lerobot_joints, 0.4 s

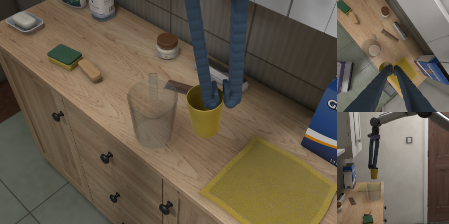R joints 67 49 57 -1 64 -67, 396 -881 251, 5 -16 -99, 0 -99 16, 7. Torso joints 197. Camera -92 -752 744, 67 -4 -74, -4 -100 1
{"j1.pos": 67.0, "j2.pos": 49.3, "j3.pos": 56.9, "j4.pos": -1.1, "j5.pos": 64.3, "j6.pos": -66.7, "grip.pos": 3, "t1.pos": 197.2}

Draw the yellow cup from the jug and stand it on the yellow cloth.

{"j1.pos": 71.6, "j2.pos": 56.6, "j3.pos": 47.2, "j4.pos": -0.9, "j5.pos": 65.7, "j6.pos": -71.4, "grip.pos": 0, "t1.pos": 197.1}
